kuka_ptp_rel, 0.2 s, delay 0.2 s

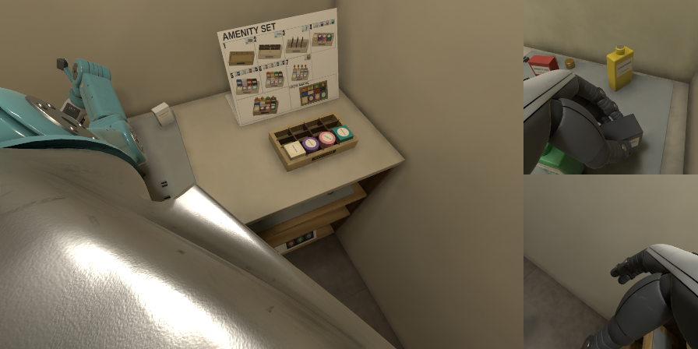R joints -44 -10 17 104 -3 -21 14, 138 -320 732, 0 0 -100, 88 -48 0, 96, tips 15 -12 123, 21 106 124, 4 106 125. L joints 19 37 66 55 -44 -88 137, 87 806 947, -5 58 -81, 95 27 13, 22, tips 15 -26 124, 24 -63 125, 6 -64 125. Torso joints 427. Base. Head 40 58. Camera 86 44 1469, 40 34 -85, 65 -76 0

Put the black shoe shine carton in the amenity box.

L: PTP_REL {A1 2.24, A2 -1.50, A3 -3.27, A4 8.10, A5 -1.89, A6 -6.78, A7 -3.95}
L: GRIP(7.2)
